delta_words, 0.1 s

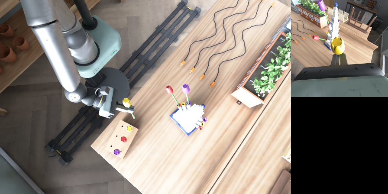R -70 747 158, 85 50 -18, -5 -26 -96, 5. Base. Camera 1038, -1 96 27, 100 1 0

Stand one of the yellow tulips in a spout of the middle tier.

R right 44 up 2 away 23 tipnear 4 ccw 6 tipright 1 close 5 B500500500
